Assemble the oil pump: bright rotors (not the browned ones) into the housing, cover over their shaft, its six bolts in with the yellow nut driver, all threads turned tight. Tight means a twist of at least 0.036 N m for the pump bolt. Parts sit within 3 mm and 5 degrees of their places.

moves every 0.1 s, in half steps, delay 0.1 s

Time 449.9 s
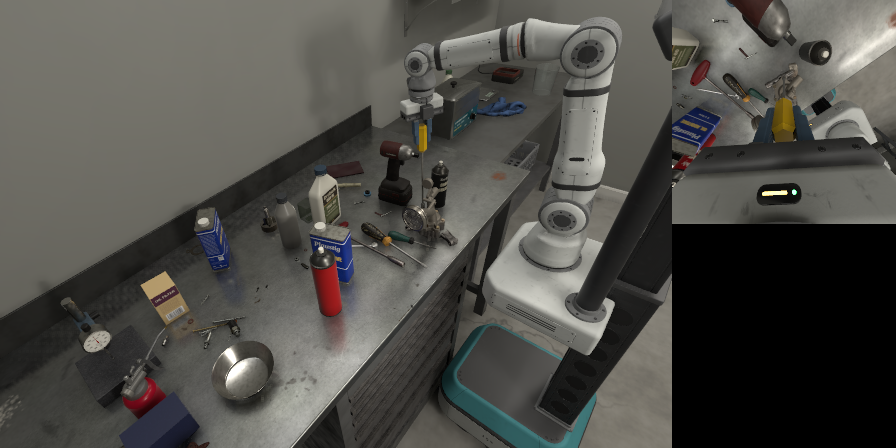C540 R550641504506600498596495528025e624568455

hold
hold
hold
hold
R498500498
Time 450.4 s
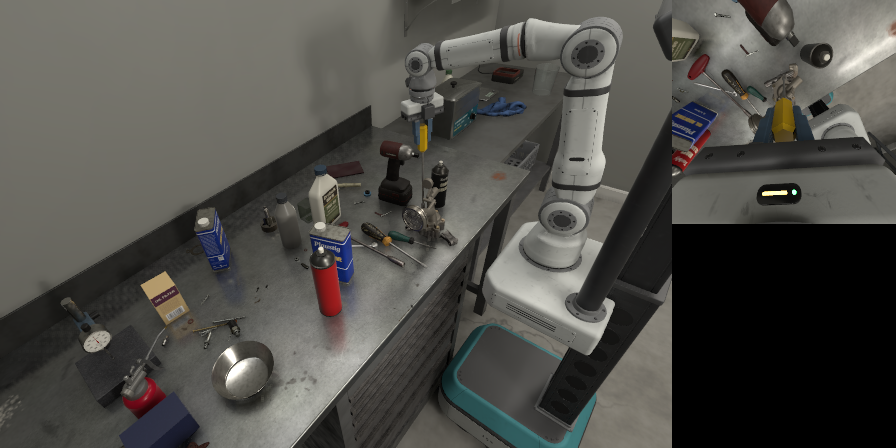C540 R550641504506600497595495531025e624568455

hold
R498500498
hold
hold
hold
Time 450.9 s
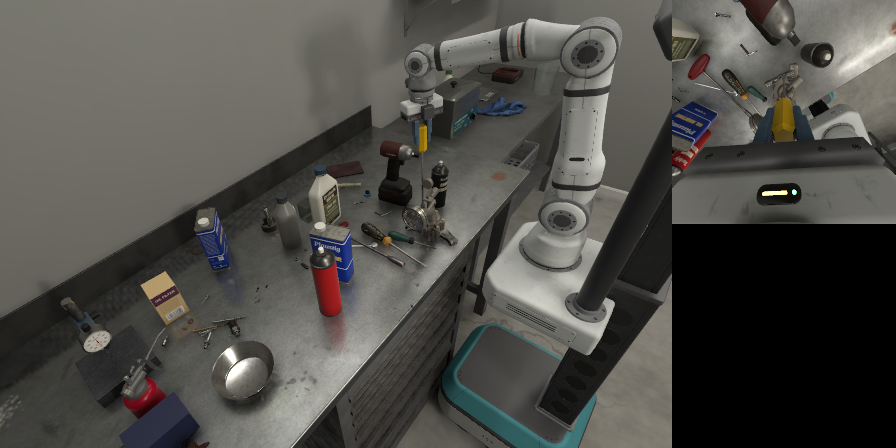C540 R550641504506600497595495531025e624568455

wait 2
R502500500
hold
R504500501
R504500501
R506500499
R506500499
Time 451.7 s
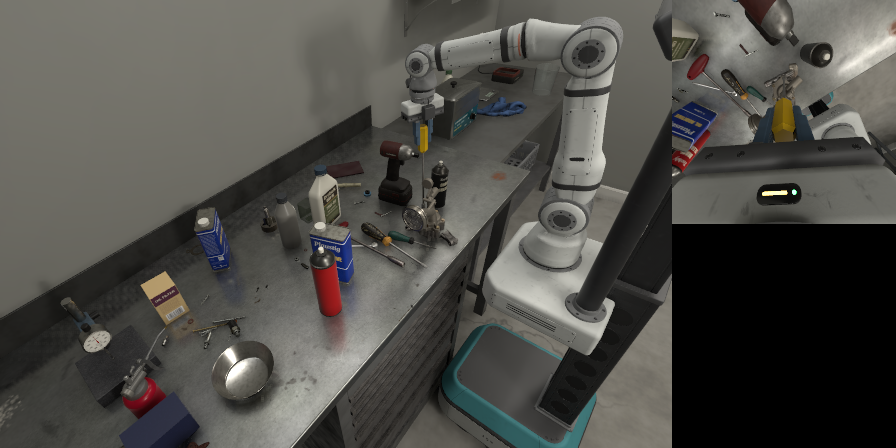C540 R551641504506600497595495531025e624568455

R506500499
R502502498
R498504498500502498500
R497504497
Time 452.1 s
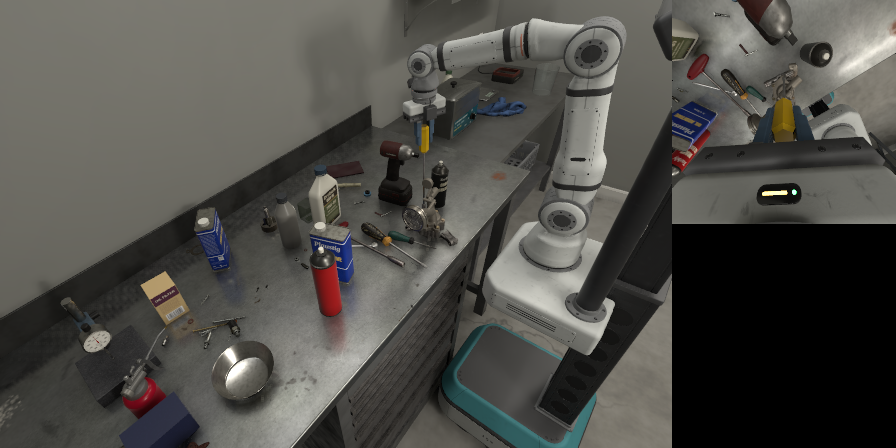C540 R551642504505600498595496531025e625568454

hold
hold
hold
R500498498502546498500
R498498500505594497500
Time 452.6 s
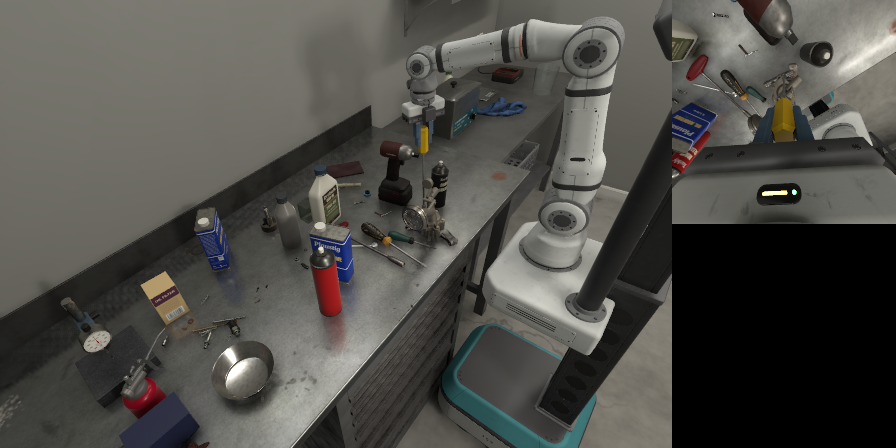C540 R551642504506600498596495528025e625568454

R502498502505620497500
R502500502505622497500
R502500498507622497500
R498500498507622495500
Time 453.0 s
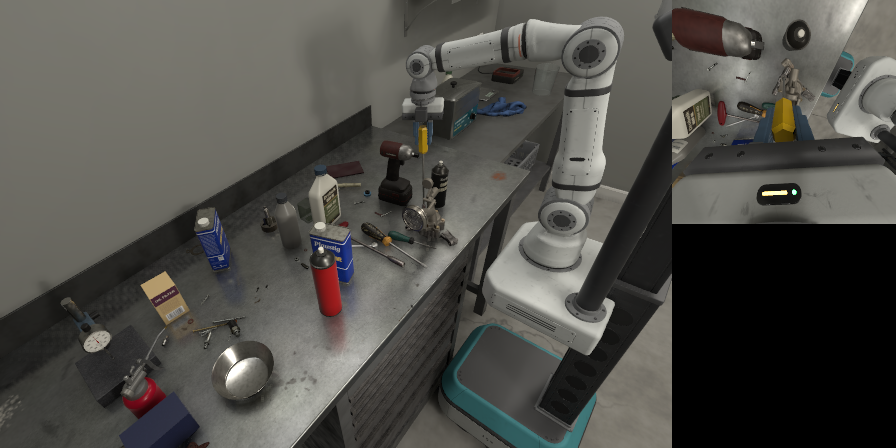C540 R551642504505600497591494459025e625568454

R499498496507622495500
R498498502505622495500
R502498500505622497500
R502500500505622497500
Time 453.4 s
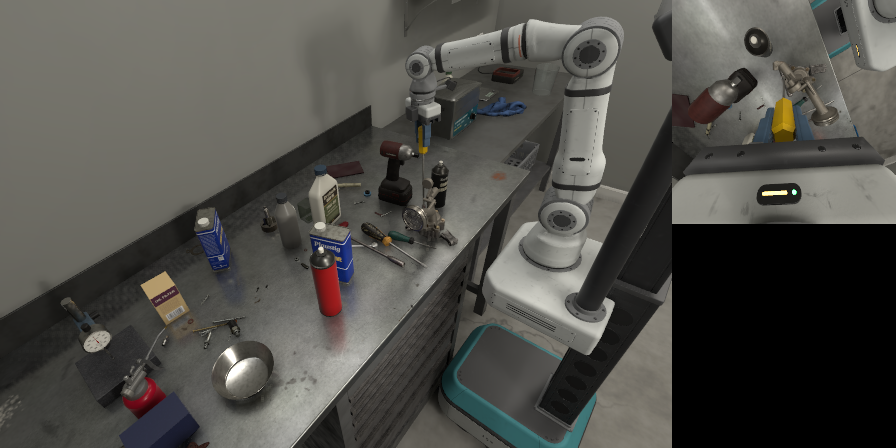C540 R551642504506600498529496404025e624568454

R503500497507622497500
R498500500505622495500
R498500498505622495500
R502498498505624497500
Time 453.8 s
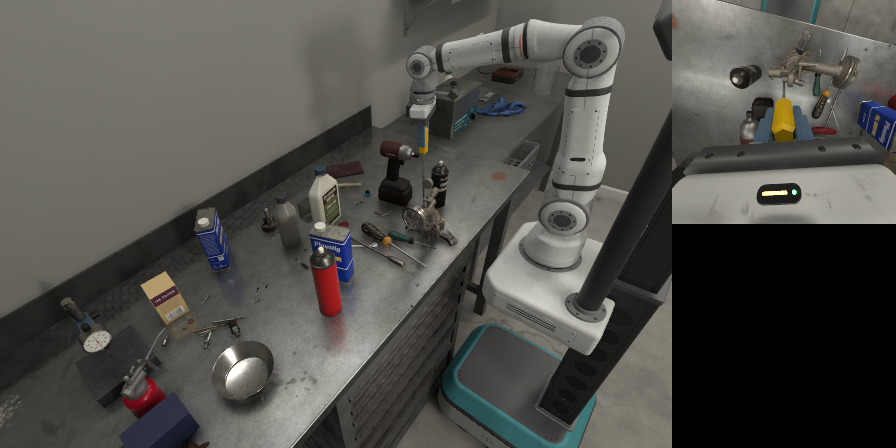C540 R551642504506600498448501415025e625568454

R504498501505624497500
R502498498505614497500
R498500500503574497500
R498500498500532498500
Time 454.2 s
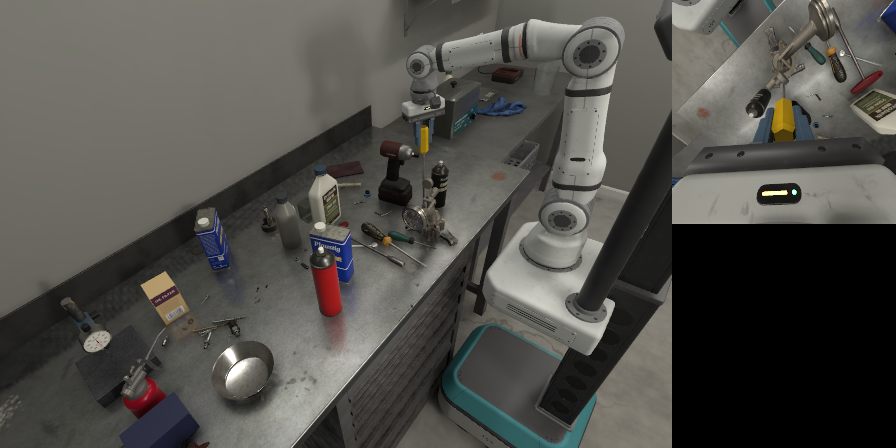C540 R551642504506600497402505482025e624568454

R502498500
hold
R500498500
R497500497500508498500
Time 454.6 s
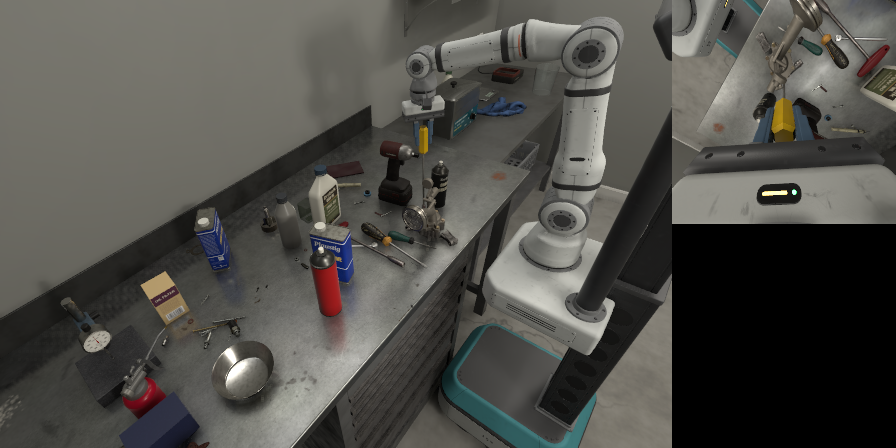C540 R551642504506600497400506496025e624568455

R498500500500524498500
R503500497502536500500
R505498497502540500500
R498498498502540498500
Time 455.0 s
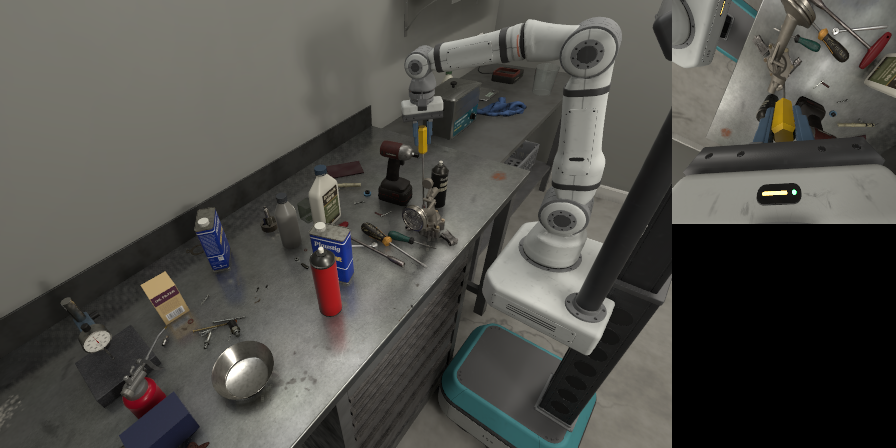C540 R550642504506600497401506510025e624568455

R500500500500540498500
R498500500500532498500
R502498498500518500500
hold
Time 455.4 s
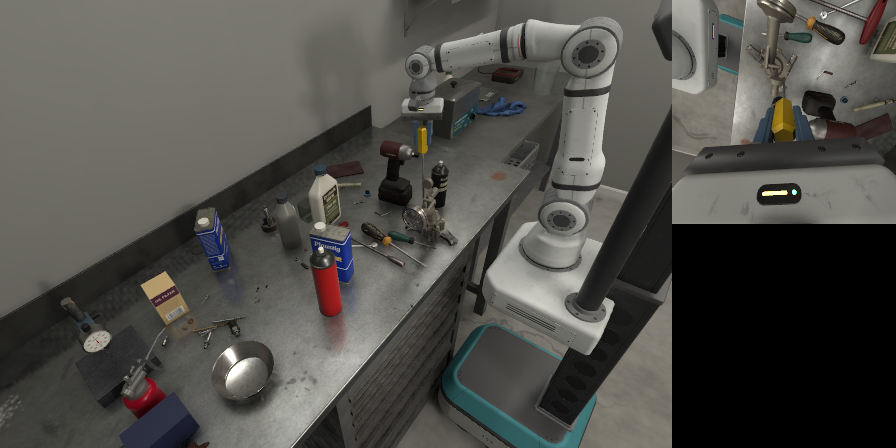C540 R551642504506600498407506537025e624568454

hold
hold
hold
R500500500498496500500
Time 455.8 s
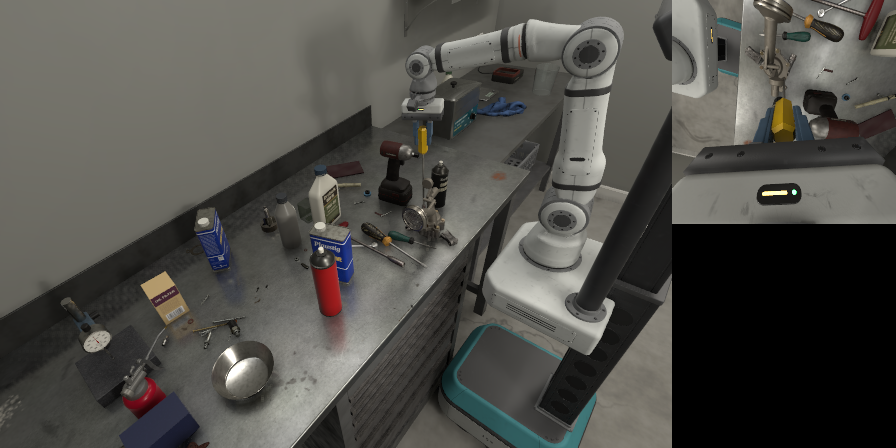C540 R551642504506600498408506537025e624568454

R500498500498490500500
R500492500498486500500
R500486500498486500500
R500488500
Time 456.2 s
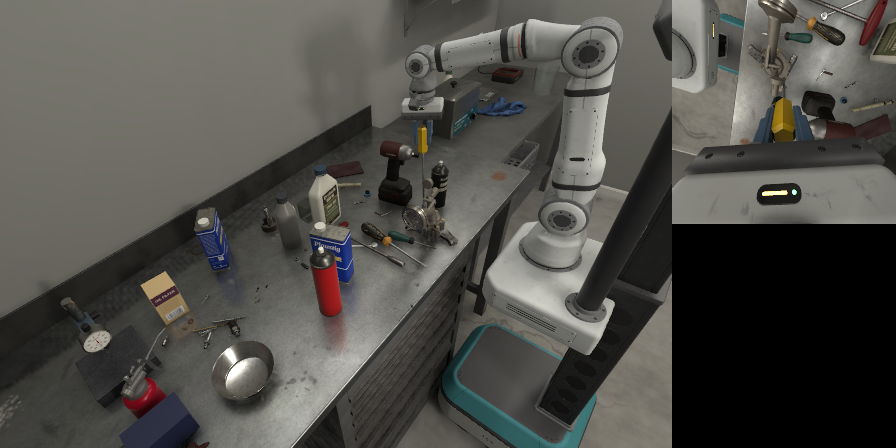C540 R550641504506600497405507531025e624568454

R500496500500496500500
hold
hold
R500498500
R502498502500488502500
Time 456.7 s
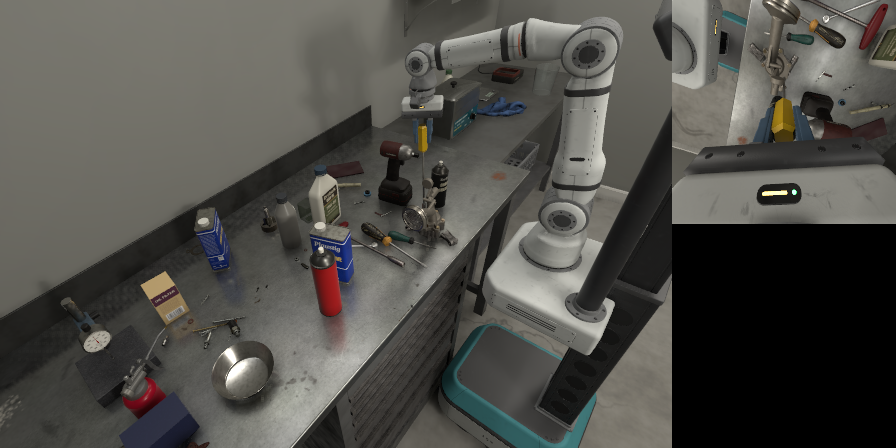C540 R550640504506600497404507528025e624568454

R500496500500466502500
R504494499499434504500
R500492500497404503500
R501494496497386503500
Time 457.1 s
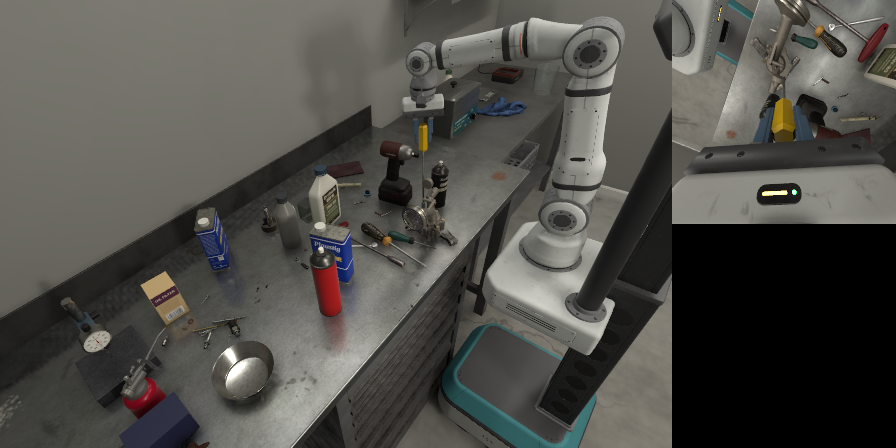C540 R551640504505600499400505497025e626568454

R495494493498380502500
R494496491498378502500
R494496489498376502500
R494496489498376502500
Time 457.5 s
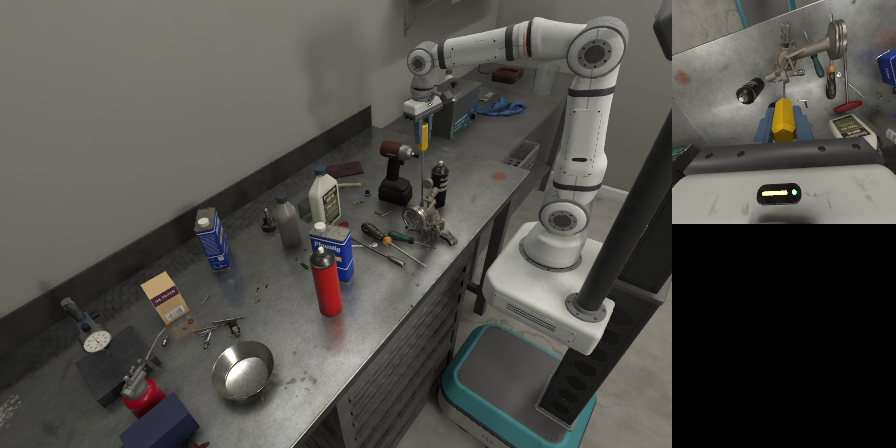C540 R550639503504600500427503431025e626568453

R495496483500376502500
R495496483500376502500
R499498485500376502500
R501498486500376500500
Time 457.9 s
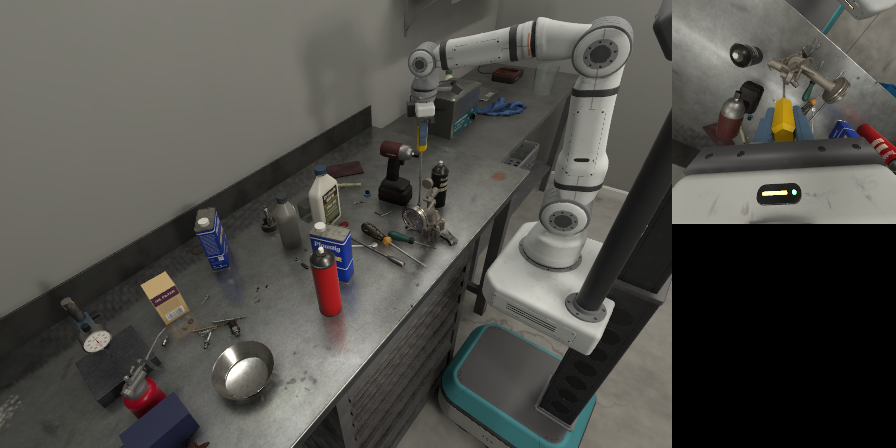C540 R549638500502600502505502400025e628567451

R499500484502376498500
R499500485502376498500
R495502485503378497500
R504502482504378499500
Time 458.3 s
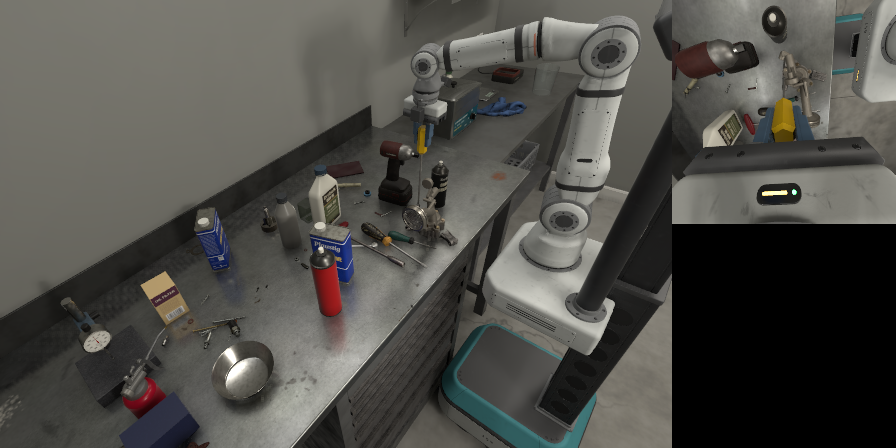C540 R549638497500600504579502439025e630567450

R502500480504376499500
R502498480504380499500
R497502485503386497500
R501506486502410498500
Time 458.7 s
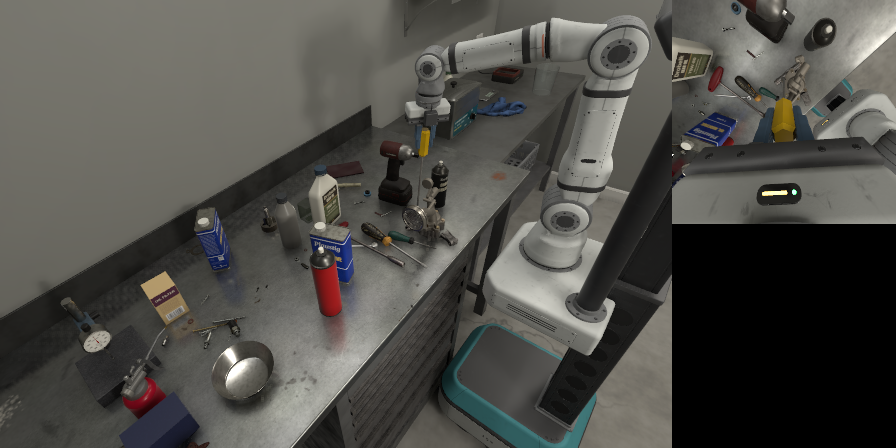C540 R549639493497600506598502519025e633567448

R504504493500446500500
R503502495500476500500
hold
hold
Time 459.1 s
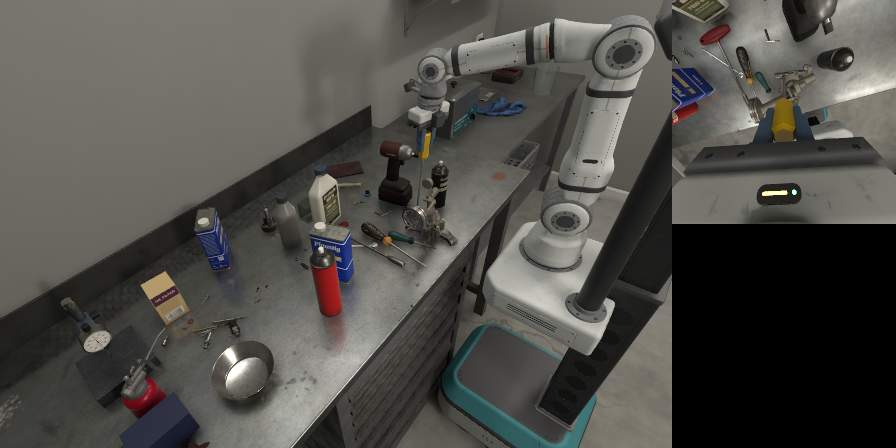C540 R549640491496600505581501559025e634567447

R502500500
hold
hold
hold
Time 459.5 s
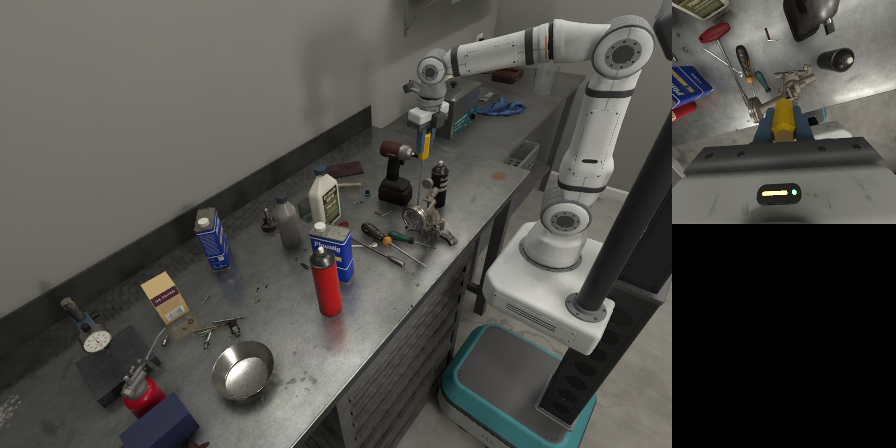C540 R549640491496600505580500560025e634567447

hold
R502500500
R502502498500502500500
hold
R500502500
R497500503
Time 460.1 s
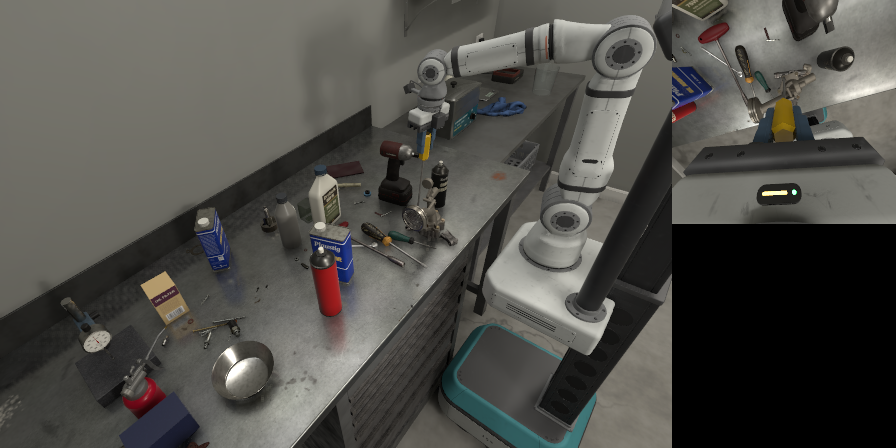C540 R549640491496600505581500559025e635567447

R497500505
R495500505
R497500505
R500502502
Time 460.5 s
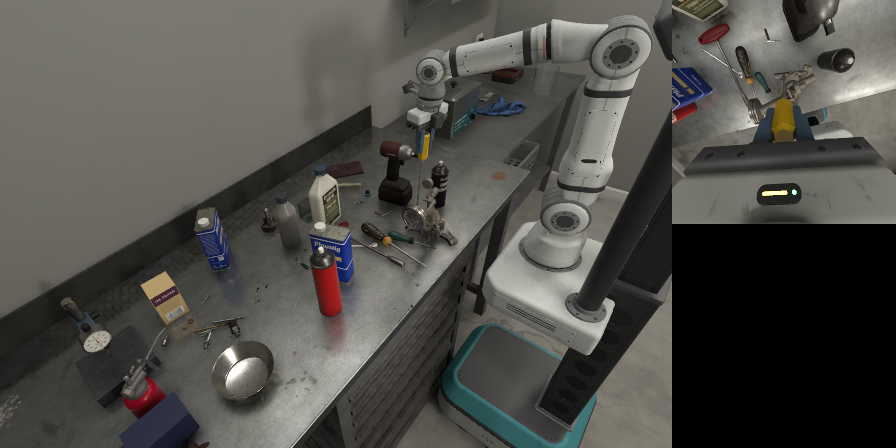C540 R549641492496600504581500559025e633567448

R502506498
hold
hold
R501498496502500500500
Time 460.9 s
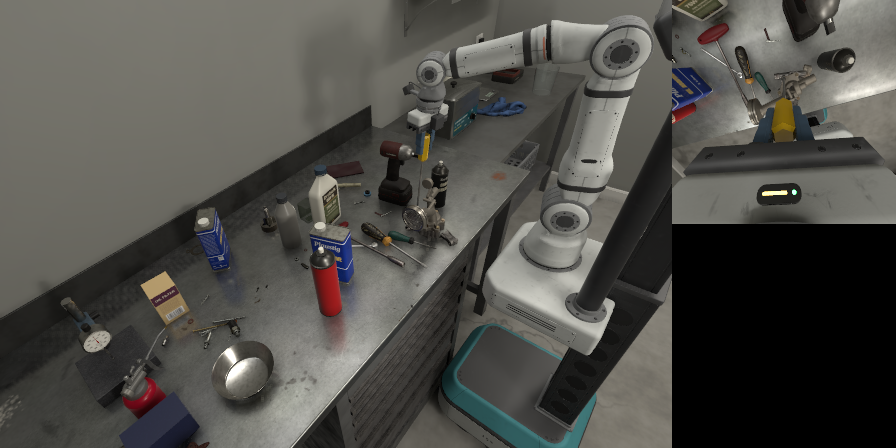C540 R549641492496600505581500559025e634567448

hold
hold
hold
hold
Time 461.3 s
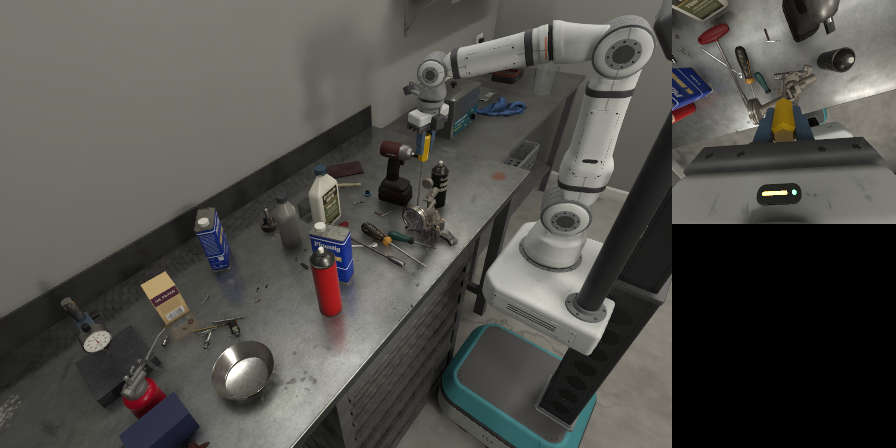C540 R549641491496600506581500559025e634567448

hold
R502500502497550503500
R500500502495598505500
R502500500494626507500
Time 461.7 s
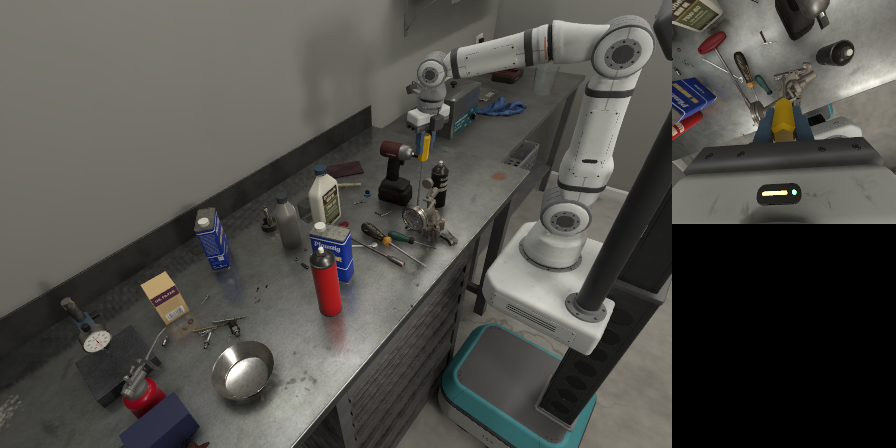C540 R549641491496600505591502540025e634567448

R498498502495626505500
R500498500494626507500
R500498500494626507500
R498500498496628507500
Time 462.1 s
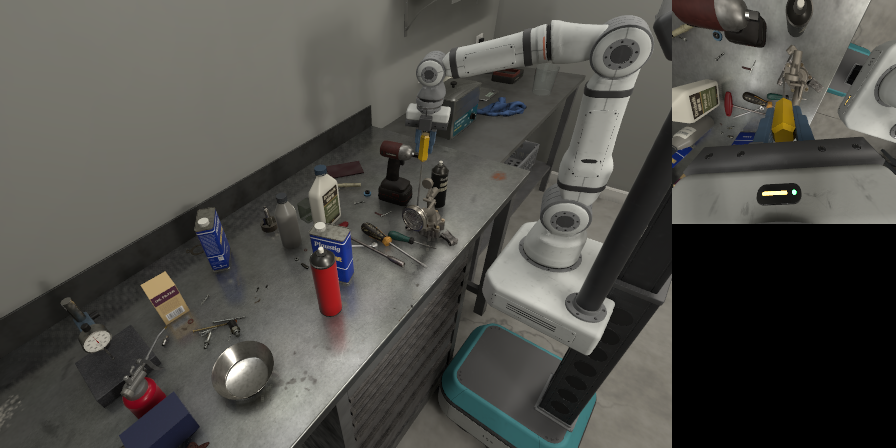C540 R549641491496600505584506446025e634567448

R498498498496628507500
R498498502494628507500
R501498504494628509500
R500500500496628509500
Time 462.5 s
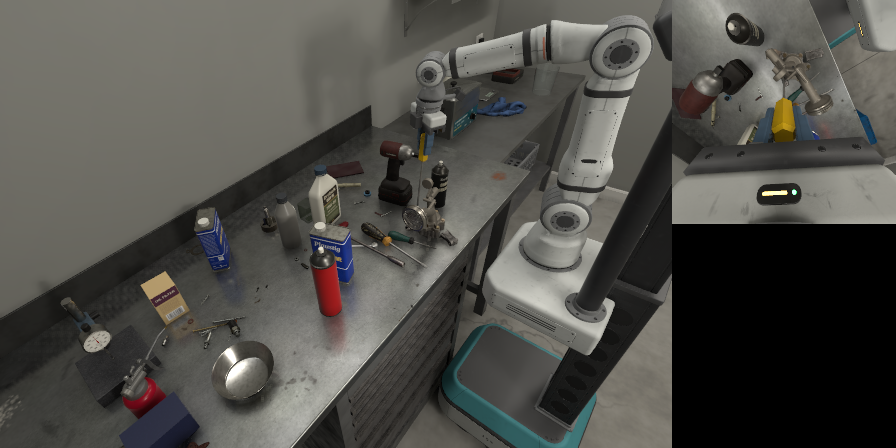C540 R549641491497600505522505403025e634567448

R498498500496626507500
R498498500496626507500
R498500502496622507500
R502500498498596508500
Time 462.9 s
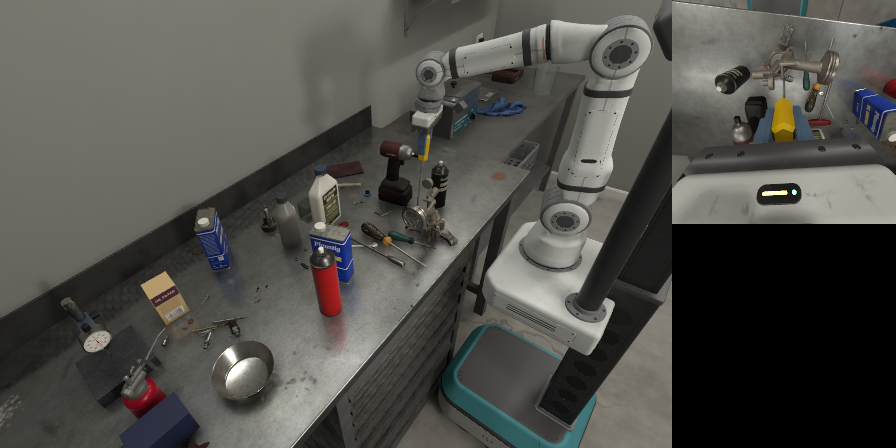C540 R549641491497600504439501421025e634567448

R502500500499564506500
R500498500499546504500
R496498499500542502500
R496498501500542502500
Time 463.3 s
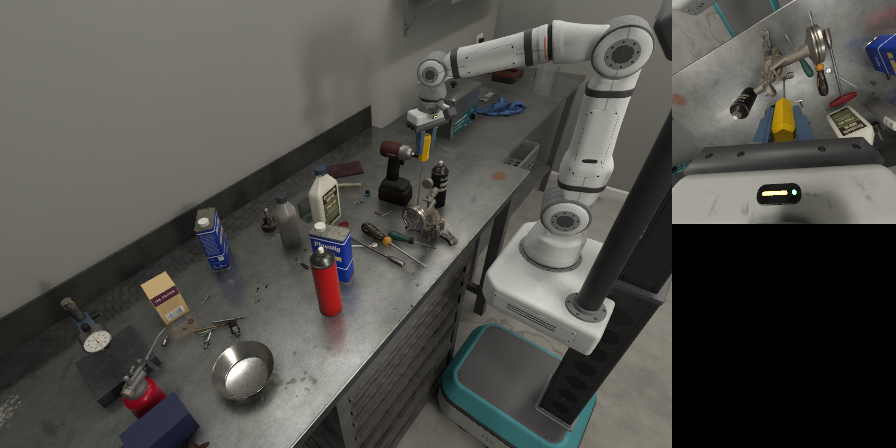C540 R549641491496600505410499457025e634567448

R500498502499548504500
R504500501498576508500
R500500498498604508500
R500498502496622507500
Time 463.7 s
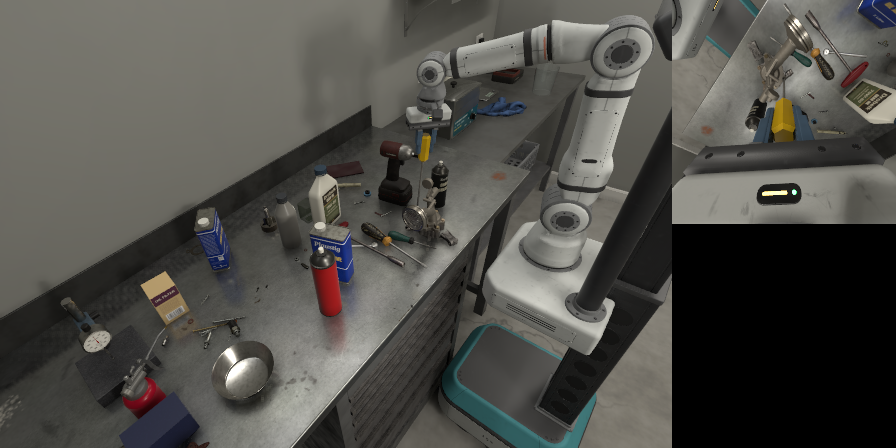C540 R549641491496600505400496499025e634567448

R497498503494626507500
R502500500496628509500
R498498502496628507500
R498498502496628507500
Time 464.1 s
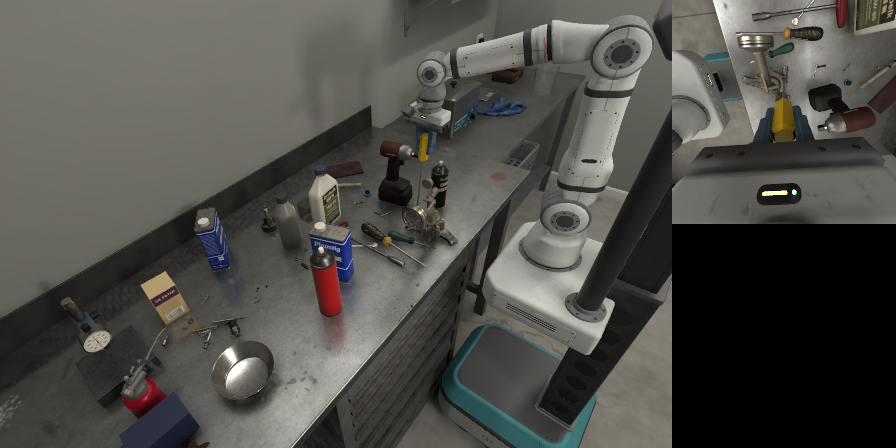C540 R549641491496600505436493576025e634567448

R498500502496618507500
R500498500499578506500
R500494500
R500494500502506502500
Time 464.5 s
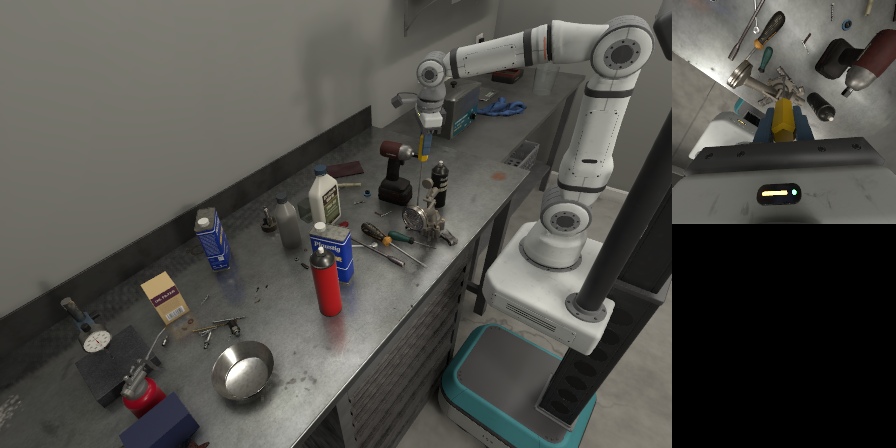C540 R549641491496600505497495600025e634567448

R500496500
R502494498
R498492500502492500500
R498496500503450497500
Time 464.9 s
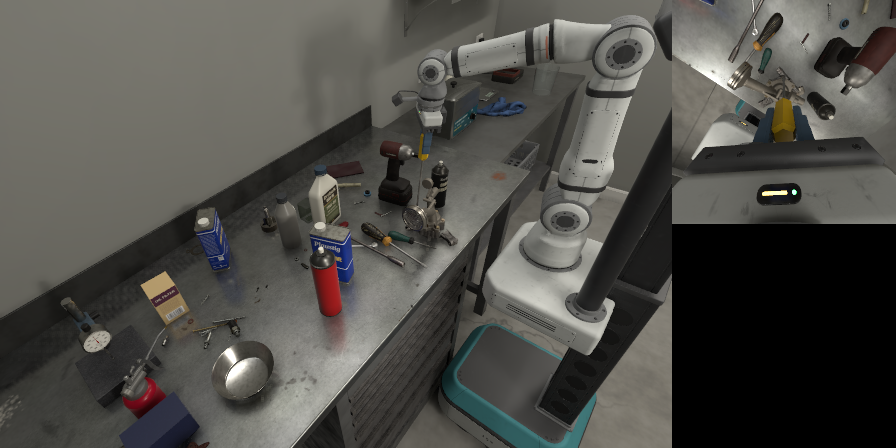C540 R549640491495600506498494600025e635567447

R502498500503406495500
R502500500504380493500
R502498500504374493500
R500500498506372493500
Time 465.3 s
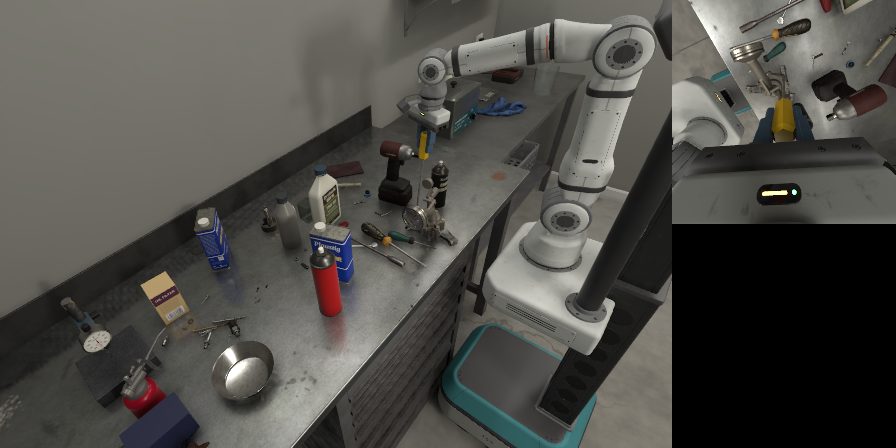C540 R549640491496600505430493571025e634567447

R500500498506372493500
R500498498506372493500
R500500498506372493500
R498500502504372493500
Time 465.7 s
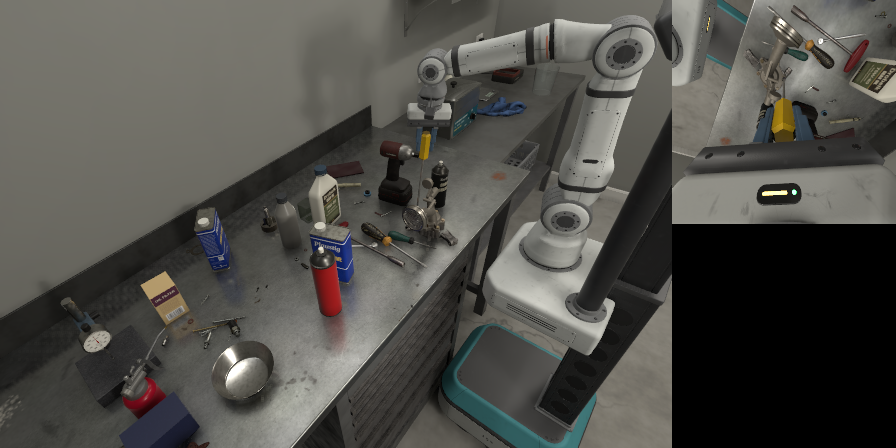C540 R549640491496600505400496501025e635567447

R500498502504372493500
R500498498506372493500
R504500499505372495500
R504500499505372495500
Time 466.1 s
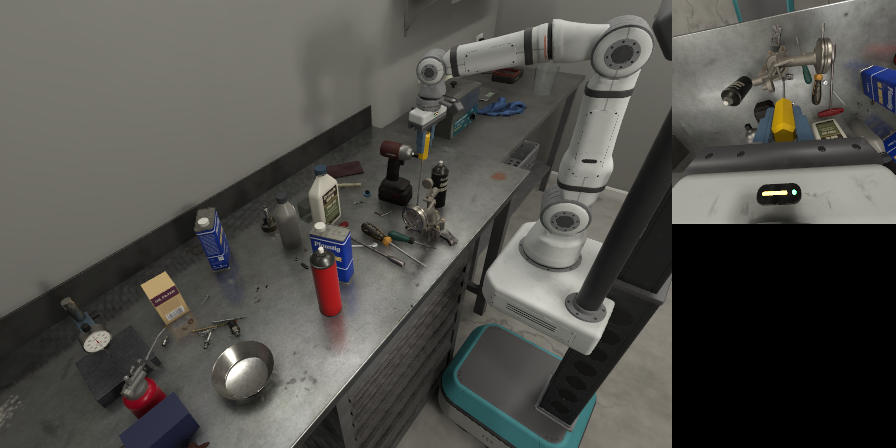C540 R549640491496600505436501423025e634567448

R500500498506374493500
R498500500506372493500
R498498498506372493500
R504498501505372495500
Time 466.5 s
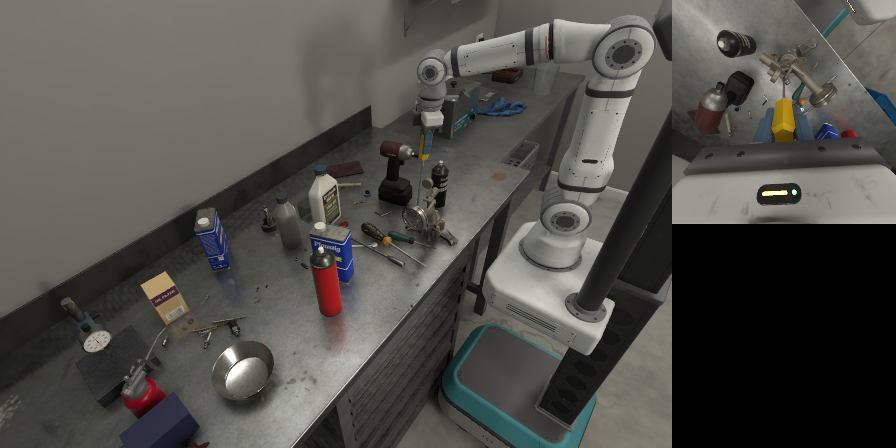C540 R549640491496600505519505402025e635567447

R504498501505372495500
R498500498506372493500
R498500500506372493500
R498500500506372493500
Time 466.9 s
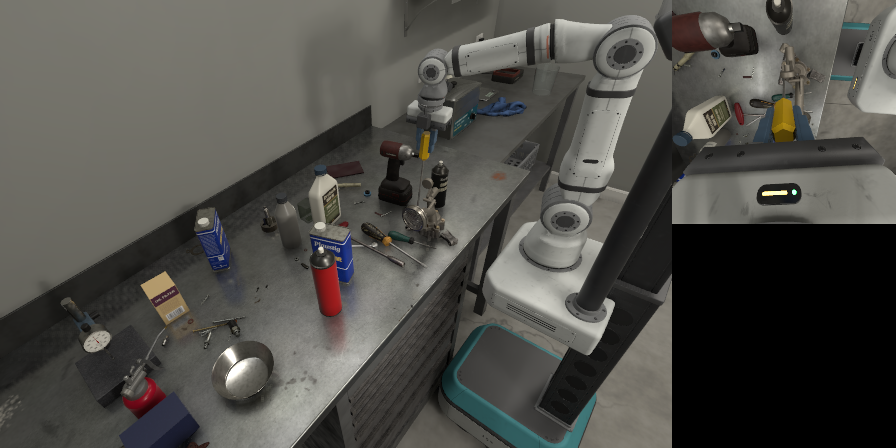C540 R549640490496600505588506453025e635567447

R504498501505372495500
R502498500505372495500
R502500500505380495500
R499502504503422497500
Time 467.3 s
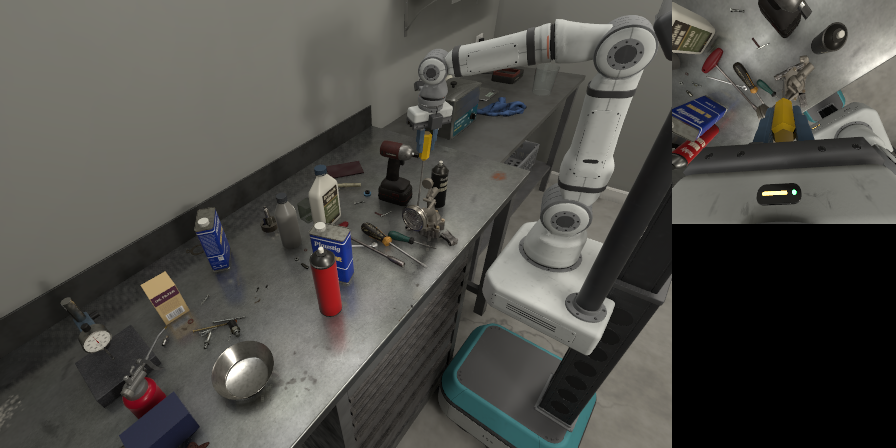C540 R549640491496600505592502539025e635567447

R499500504500468498500
R500500500500494500500
hold
R502498498
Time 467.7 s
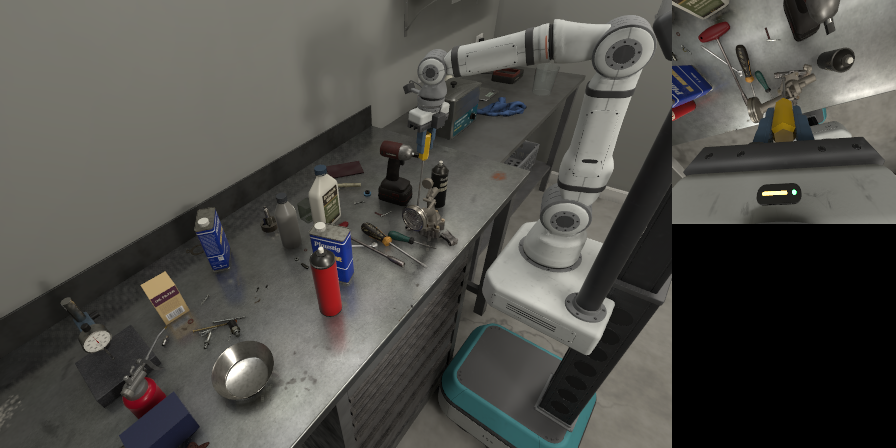C540 R549640491496600505580501560025e635567447

hold
hold
R500500500
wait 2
R502502500
hold
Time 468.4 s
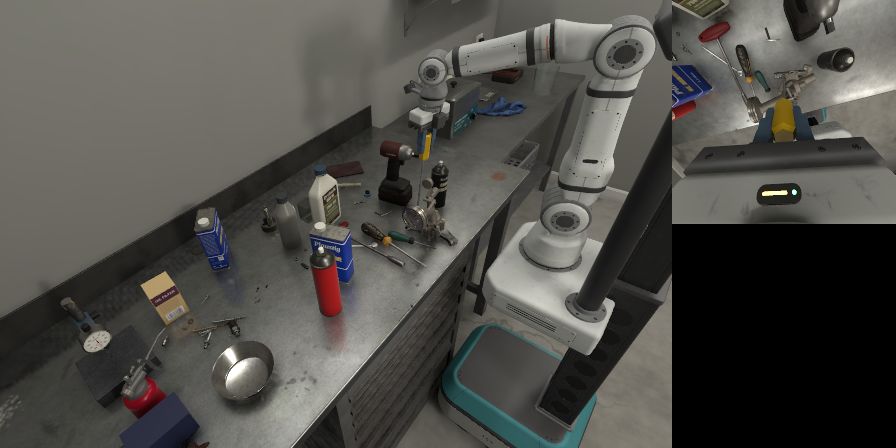C540 R550640491496600505580501560025e635567447

R500502500
R498502502
R497502503
R497502505
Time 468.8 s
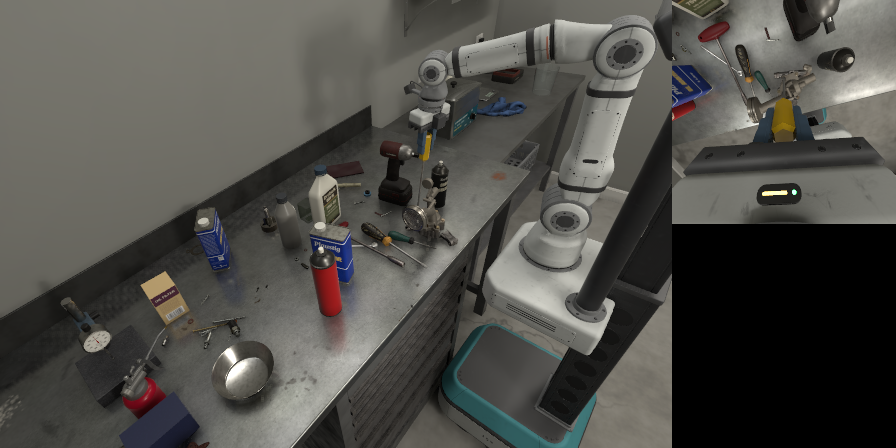C540 R550641491496600505580501560025e635567447

R496502507
R497504505
R498506500502500500500
R500508498
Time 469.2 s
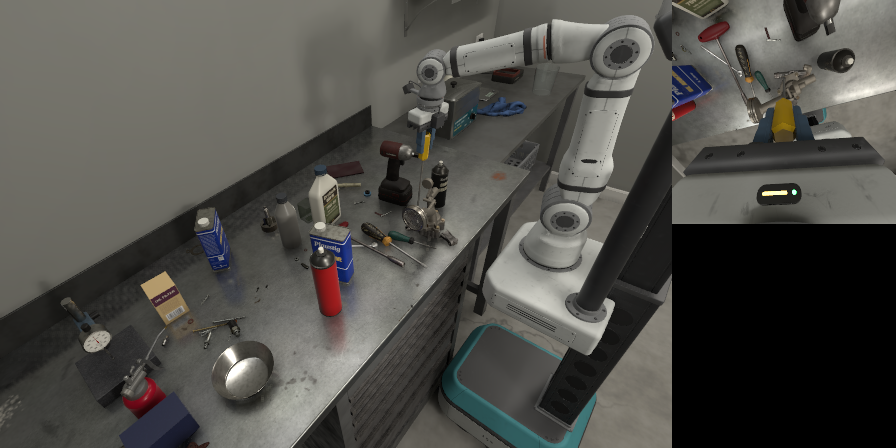C540 R549641492496600504580501560025e634567448

hold
hold
hold
R500502500
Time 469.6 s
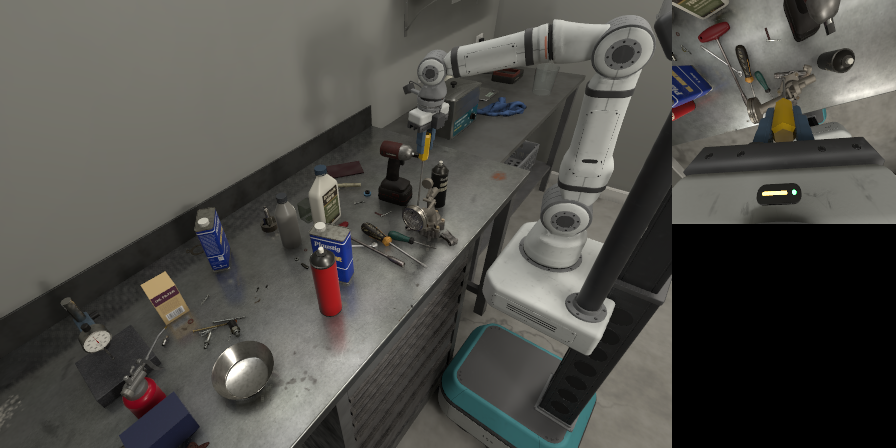C540 R549641491496600505580500560025e634567448

R500498500
R503496497
R503496495
hold
R500500500
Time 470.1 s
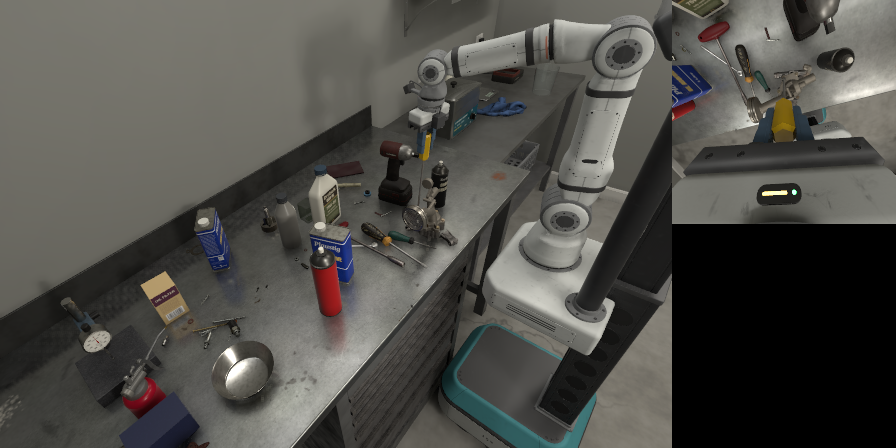C540 R550640491496600505580500560025e635567447

hold
hold
hold
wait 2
R498498500500508500500
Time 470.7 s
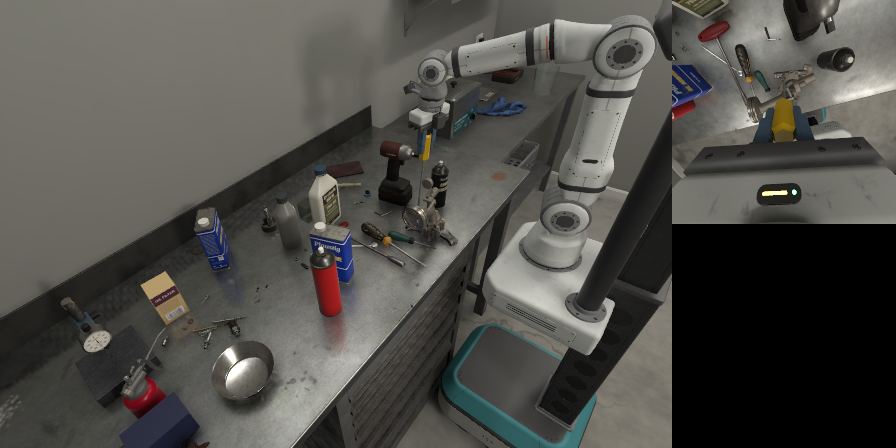C540 R550640491496600505580500560025e635567447

R497498497500514500500
R496500499500512500500
hold
R500500502
